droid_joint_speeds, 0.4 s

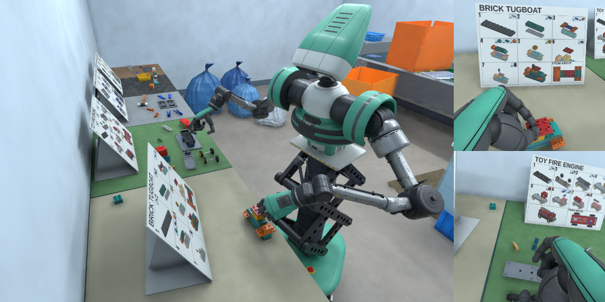R joints -10 45 31 135 49 -81 54, 429 -352 148, 21 37 -90, 85 -52 -2, 30, tips 16 15 107, 16 78 108, 6 44 74, -10 40 66, -21 39 59. L joints 14 54 -12 122 70 -55 37, 466 150 107, -7 -62 -78, -99 13 -2, 0, tips 17 -37 123, 17 -53 124, 6 -43 68, -10 -41 61, -22 -40 55. Torso joints 231. Base. Camera 955 680 754, -46 -72 -51, -84 54 0

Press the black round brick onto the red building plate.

[0.00, 0.00, 0.01, 0.00, 0.00, 0.00, 0.00, 0.68, 0.000, 0.000, 0.000, 0.000, 0.000, 0.000, 0.000, 0.000, 0.000, 0.000, 0.000, 0.000, 0.000, 0.000, 0.000, 0.07, 0.03, 0.04, 0.05, 0.04, -0.08, 0.07, 1.00, 0.004, 0.018, 0.003, -0.001, -0.016, 0.002, 0.000, 0.000, 0.000, 0.000, 0.000, 0.000, 0.000, 0.000, 0.000, 0.000, 0.000, 0.000, 0.000]
